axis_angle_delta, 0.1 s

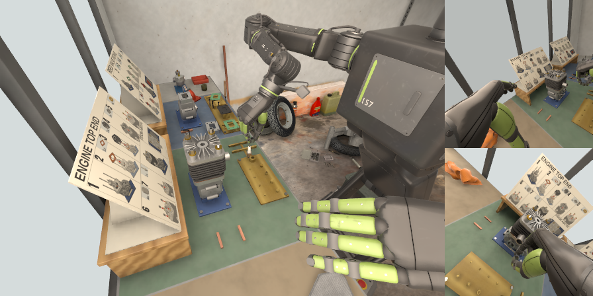R 382 -151 219, -1 0 -100, 99 13 -1, 1, tips 15 35 124, 17 57 126, 6 45 63, -10 42 56, -22 42 51. L 410 231 358, 4 -51 -86, -88 38 -27, 96, tips 7 30 114, 22 -117 119, 4 -118 124, -14 -119 117, -38 -123 85. Base. Camera 610 320 623, -20 -73 -65, -95 30 -4

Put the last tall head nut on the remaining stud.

right position: 0.6 0.0 2.5; rotation: 0.00 0.01 1.00 9.5; gripper: 0.0; thumb: 0.2 1.5 -0.6; index: 0.2 -1.6 -0.7; middle: 0.0 0.0 0.0; ring: 0.0 0.0 0.0; little: 0.1 -0.1 0.1
left position: 0.0 0.0 0.0; thumb: 0.1 0.0 0.0; index: 0.0 0.0 0.0; ring: 0.0 0.0 0.0; little: 0.0 -0.1 0.0
base: 0.0 0.0 0.0
